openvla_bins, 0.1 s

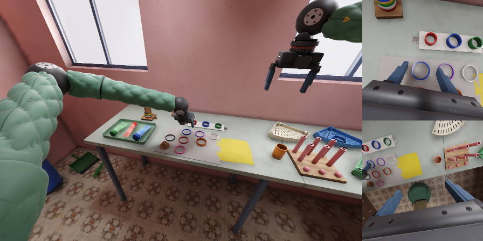R 389 -122 494, 0 84 54, 97 13 -21, 110. L 36 24 833, 20 47 86, 92 22 -33, 72. Base. Camera 543, 0 -84 -55

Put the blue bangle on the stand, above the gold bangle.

128 128 128 128 128 128 255 128 135 133 128 128 128 166 128 128 128
